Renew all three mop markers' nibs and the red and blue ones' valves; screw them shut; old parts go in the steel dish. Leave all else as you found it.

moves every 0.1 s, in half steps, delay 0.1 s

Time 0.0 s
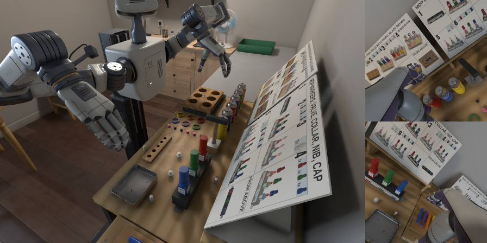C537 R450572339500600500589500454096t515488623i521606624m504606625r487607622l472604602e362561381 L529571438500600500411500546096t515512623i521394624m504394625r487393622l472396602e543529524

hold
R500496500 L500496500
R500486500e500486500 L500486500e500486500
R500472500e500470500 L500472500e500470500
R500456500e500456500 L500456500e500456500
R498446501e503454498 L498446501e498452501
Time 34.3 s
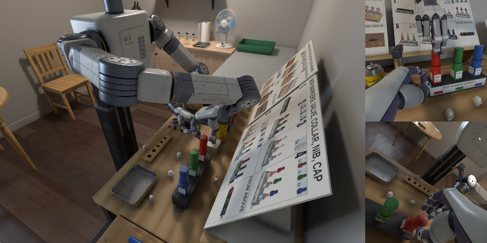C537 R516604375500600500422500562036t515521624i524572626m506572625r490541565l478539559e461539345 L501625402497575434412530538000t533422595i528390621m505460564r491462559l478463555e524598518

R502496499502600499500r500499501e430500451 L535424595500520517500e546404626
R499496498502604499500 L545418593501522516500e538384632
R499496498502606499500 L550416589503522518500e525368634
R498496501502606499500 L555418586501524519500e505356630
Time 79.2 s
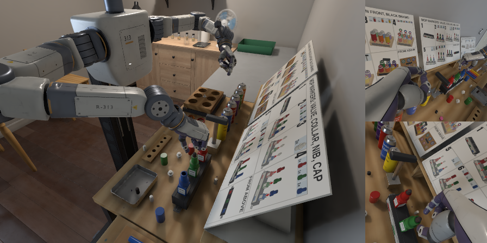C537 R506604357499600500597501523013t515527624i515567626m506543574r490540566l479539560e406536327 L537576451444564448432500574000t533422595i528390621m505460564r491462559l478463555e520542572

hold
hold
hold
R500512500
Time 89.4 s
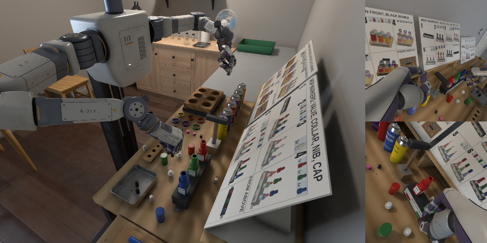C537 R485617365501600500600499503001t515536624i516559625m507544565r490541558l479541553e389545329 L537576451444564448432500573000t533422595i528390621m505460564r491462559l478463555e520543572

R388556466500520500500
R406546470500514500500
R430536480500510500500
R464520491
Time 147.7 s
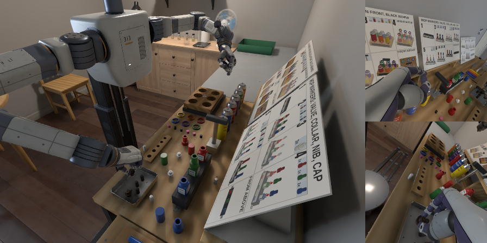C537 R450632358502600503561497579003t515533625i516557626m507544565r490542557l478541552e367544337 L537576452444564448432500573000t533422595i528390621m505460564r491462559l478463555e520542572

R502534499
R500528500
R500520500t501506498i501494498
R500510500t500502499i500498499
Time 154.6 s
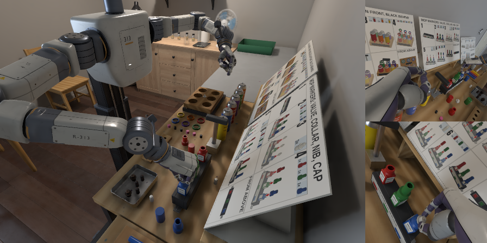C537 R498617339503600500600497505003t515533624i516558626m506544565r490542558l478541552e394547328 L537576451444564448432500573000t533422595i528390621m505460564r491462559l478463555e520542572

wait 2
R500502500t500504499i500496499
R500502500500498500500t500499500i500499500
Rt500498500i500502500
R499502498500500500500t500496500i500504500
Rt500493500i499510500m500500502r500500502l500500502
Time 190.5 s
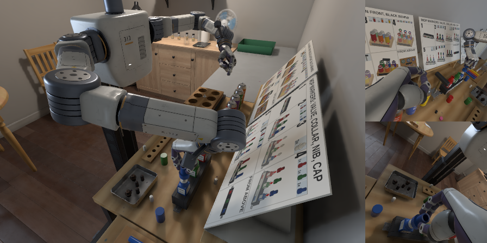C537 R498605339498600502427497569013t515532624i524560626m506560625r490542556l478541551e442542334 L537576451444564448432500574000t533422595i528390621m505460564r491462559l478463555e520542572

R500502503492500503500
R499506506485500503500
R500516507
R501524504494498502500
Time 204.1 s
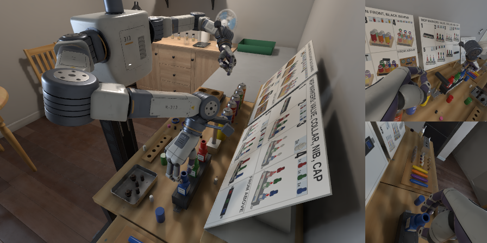C537 R498614340505600496426501432028t515525624i524568625m506568625r490540561l478540555e441542333 L537576451444564448432500574000t533422595i528390621m505460564r491462559l478463555e520543572

R500474500r500501503l501499504e497480500
R500462500r500500502l500500502e494464499
R500460500l500500501e498458501 Le503496500
R500462500r500499501e500458503
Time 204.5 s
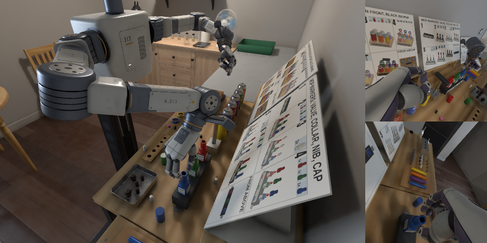C537 R497609340505600496426501432027t515525624i524568625m506568625r490541565l479539559e440539333 L537576451444564448432500574000t533422595i528390621m505460564r491462559l478463555e520543572

R500472500e502470503
R500486500
hold
hold
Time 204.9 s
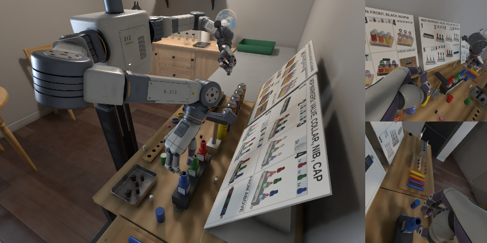C537 R498604340505600496426501432027t515526624i524568625m506568625r490540566l479539559e440533333 L537576451444564448432500574000t533422595i528390621m505460564r491462559l478463555e520542572

hold
Rt500497501i499504501m500497499
Rt500486502i498516502m499485488
Rt500475501i497529501m499479471
Rt501470499i495527499m499483460
Rt500476497i494520496m501492469
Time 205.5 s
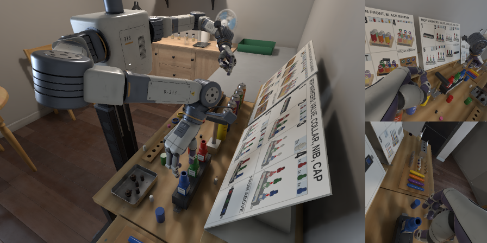C537 R497604340505600496426501432042t515512626i522586628m505552610r490540566l479539559e440533333 L537576451444564448432500574000t533422595i528390621m505460564r491462559l478463555e520542572

Ri495509497m501498481
Rm501499491
hold
R500500500500496500500t500504501i499496501
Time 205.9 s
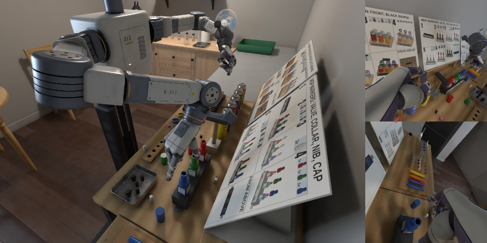C537 R497604340505600496426501432071t515488623i516605624m506544576r490540566l479539559e440533333 L537576451444564448432500574000t533422595i528390621m505460564r491462559l478463555e520542572

R492502499500482500500t500516501i499489501
R483504497500464500500t500515501i500488501
R473516497501436502500t500512500i500487500
R468526496501414502500t500511500i500488500e422498476
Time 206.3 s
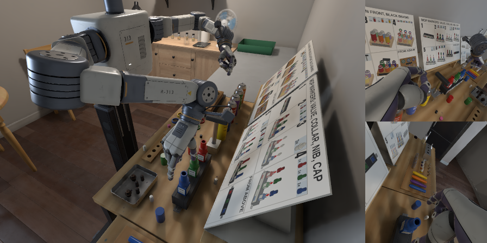C537 R496605340505600496434501425052t515501625i515594625m506544575r490540566l479539559e438533332 L537576451444564448432500574000t533422595i528390621m505460564r491462559l478463555e520542572

R465536495501400502500t500513500i500487500e408500476
R466536497501396502500t500512500i500488500e395506478
R469534497501394502500t500510500i500488500
R471534496498392501500t500509500i500488500e366534489
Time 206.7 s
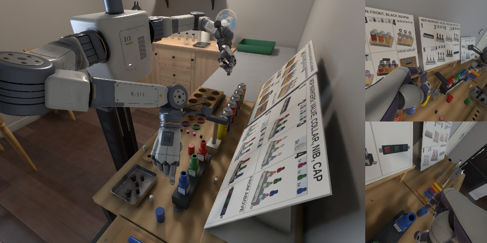C537 R490611339505600500491501400030t515516625i515578625m506544575r490540566l479539559e421533328 L537576451444564448432500573000t533422595i528390621m505460564r491462559l478463555e520542572

R471534496498392501500t500508500i500495500e364540500
R472534498498394501500t500503500i500496500e364542507
R473532497500394500500t500499500i500499500
R473530497499396498500t500504499i500493499m500500499r500500499l500500499
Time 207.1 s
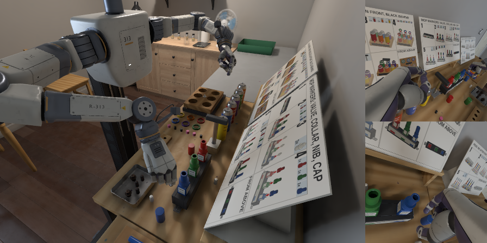C537 R484617339501600502559501419016t515525625i515569625m507543574r490540566l479539559e396540327 L537576451444564448432500573000t533422595i528390621m505460564r491462559l478463555e520542572

R477528494499408498500t500503499i500498499m499500500r500501500l501500500
R479524495499422498500t501508499i501494499m500500499r500500499l500500499
R484524494500432500500t500500501i500502501m500500501r500500501l500500501
R485522496502436499500t500499501
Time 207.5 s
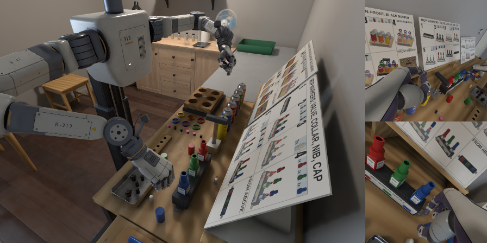C537 R479623338500600502595501470010t515528624i516564625m506543574r490540565l479539559e381543331 L537576451444564448432500573000t533422595i528390621m505460564r491462559l478463555e520542572

R485520496500438500500
R483520497499440498500t500499500
R483522497499440498500
R482524498499436498500e515508497
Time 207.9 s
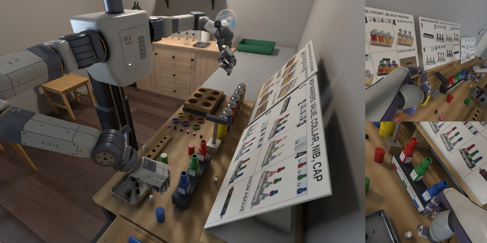C537 R476627338499600501599501511012t515527625i515566626m506543575r490540566l478539560e379543332 L537576451444564448432500573000t533422595i528390621m505460564r491462559l478463555e520542572

R482524498499432498500
R480526499499430498500
R482524498499434498500
R482524498499440498500
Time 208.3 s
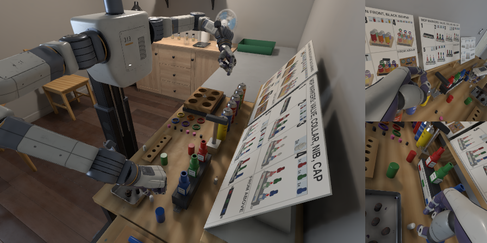C537 R473632337500600500586500552013t515527625i515566626m506543575r490540566l478539560e383545330 L537576451444564448432500573000t533422595i528390621m505460564r491462559l478463555e520543572

R487516499500460500500
hold
R498502501500496500500e497512502 Le501500502
hold
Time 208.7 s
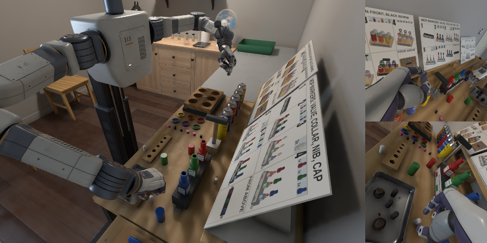C537 R470635337500600500568500574013t515527625i515566626m506543575r490540566l478539560e388546329 L537576451444564448432500573000t533422595i528390621m505460564r491462559l478463555e520543572

hold
hold
R499510498
R499520498
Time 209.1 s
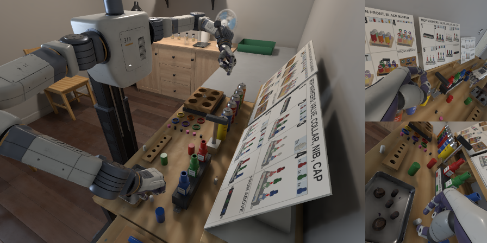C537 R470635337500600500567500574013t515527625i515566626m506543575r490540566l478539560e387547329 L537576451444564448432500573000t533422595i528390621m505460564r491462559l478463555e520543572

R497526500
R498524501
R500516500
R500508500t500506500i500494500
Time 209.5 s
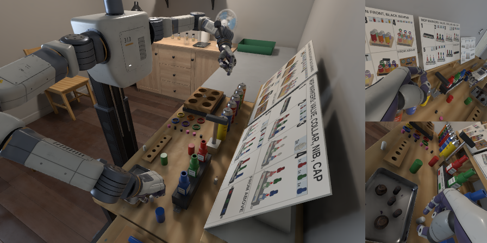C537 R470639337500600500568500574013t515527625i515566626m506543575r490540566l478539560e388548329 L537576451444564448432500574000t533422595i528390621m505460564r491462559l478463555e520543572

hold
Rt500506500i500493500
Rt500505500i501493500
Rt500505500i501493500
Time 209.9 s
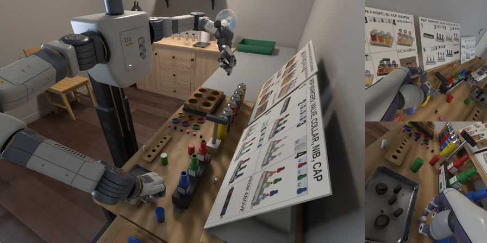C537 R470640337500600500567500574004t515533625i515560626m506543575r490540566l478539560e389548329 L537576451444564448432500574000t533422595i528390621m505460564r491462559l478463555e520543572

Rt500502499i501496499
Rt500506498i501493497m500500498r500500498l501500498
Rt501508497i501492497m500500497r500500497
R500498500t501510497i501492497m500500497r500500497l501500497
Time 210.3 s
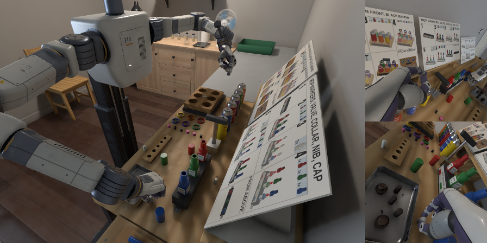C537 R470640337500600500567500574001t515534625i516557626m506543574r490540565l479539559e389548329 L537576451444564448432500574000t533422595i528390621m505460564r491462559l478463555e520543572

R502476499m500500497r500500497
R506446501t501508498m500500497r500500497l500500497
R521414502m500500497r500500497
R539392504
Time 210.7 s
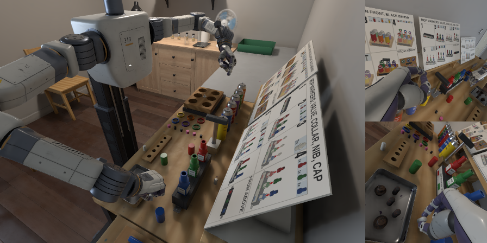C537 R470636337500600500568500574001t515535624i516557626m506544570r490540562l479539556e387547329 L537576451444564448432500574000t533422595i528390621m505460564r491462559l478463555e520543572

R562386505m500500497r500501498l500501498
R581392507
R595406507m500500497r500501498l500501498
R596424509503500500500e579480487
